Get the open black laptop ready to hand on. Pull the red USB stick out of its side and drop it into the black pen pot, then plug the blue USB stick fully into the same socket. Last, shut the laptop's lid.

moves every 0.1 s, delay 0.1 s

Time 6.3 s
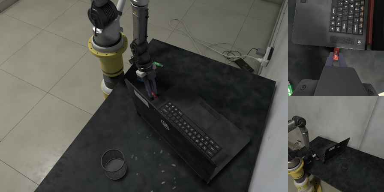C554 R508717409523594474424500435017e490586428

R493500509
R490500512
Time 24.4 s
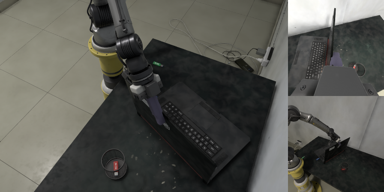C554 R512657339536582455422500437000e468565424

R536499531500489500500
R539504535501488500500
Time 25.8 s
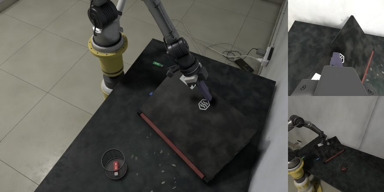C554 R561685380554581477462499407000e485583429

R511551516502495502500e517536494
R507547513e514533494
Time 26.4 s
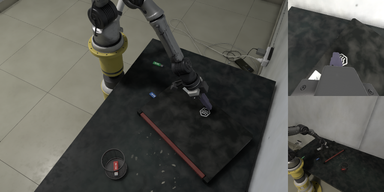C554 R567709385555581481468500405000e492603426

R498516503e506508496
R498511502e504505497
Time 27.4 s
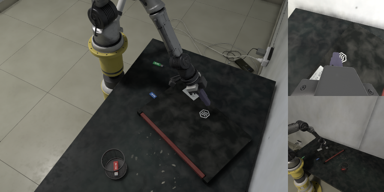C554 R564701388555582482469500405005e493595426

R474460517501500501540
R476466516501500501540
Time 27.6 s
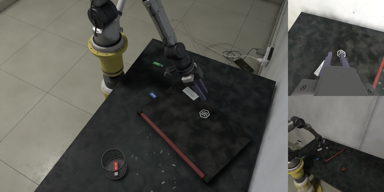C554 R558691391555582482469500405033e488586429

R482476511500500500540
R488486507
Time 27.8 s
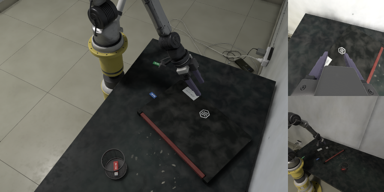C554 R553684394555582482469500405062e483578433

R494494504
hold
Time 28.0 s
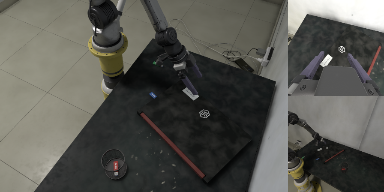C554 R551682395555582482469500405080e479575435

hold
hold
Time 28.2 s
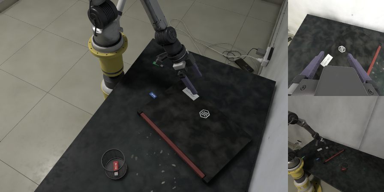C554 R551682396555582482469500405080e479575436

hold
hold
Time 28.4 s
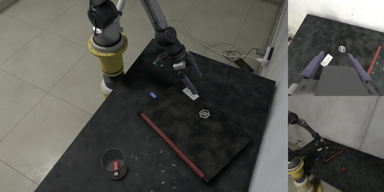C554 R551682396555582482469500405080e479575435

hold
hold
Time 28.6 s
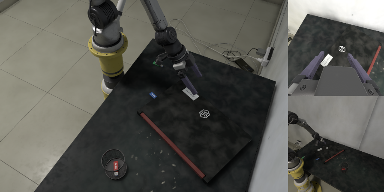C554 R551682396555582482469500405080e479575435

hold
hold
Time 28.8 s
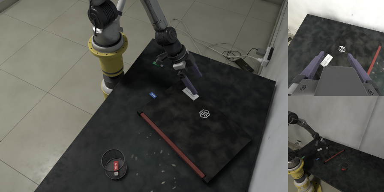C554 R551682396555582482469500405080e479575435

done
